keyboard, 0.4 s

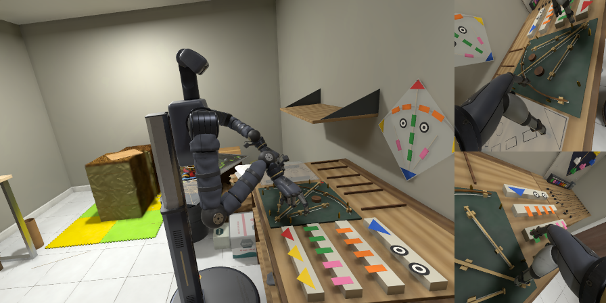R 216 498 829, 3 100 3, 64 0 -77, 96, tips 15 -12 123, 23 105 124, 6 106 125, -10 40 66, -21 39 60. L 199 473 1186, 5 100 -2, -73 5 68, 96, tips 15 12 123, 23 -106 124, 6 -106 125, -10 -40 66, -22 -39 60. Base. Camera 1427, -3 27 96, 99 11 0

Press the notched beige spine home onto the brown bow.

L> a17 f13 s37 k2 e6
